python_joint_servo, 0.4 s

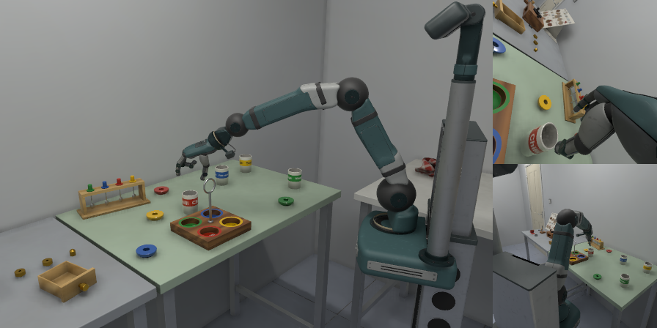R joints -10 21 92 15 -17, 707 123 142, 30 -13 -95, 89 40 23, 44, tips 15 7 125, 16 87 126, 6 44 74. Torso joints 485. Base. Camera 61 1293 614, 34 -89 -31, -93 -36 0
arm.servo_j([-0.181, 0.367, 1.606, 0.266, -0.301])
arm.gripper.move(0.044)
arm.move_thumb(0.015, 0.007, 0.125)
arm.move_index(0.016, 0.087, 0.126)
arm.move_middle(0.006, 0.044, 0.074)
torso.move(0.485)
base.move(0.000, 0.000, 0.000)

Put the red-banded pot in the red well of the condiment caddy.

arm.servo_j([-0.170, 0.410, 1.594, 0.235, -0.303])
arm.move_index(0.016, 0.088, 0.126)
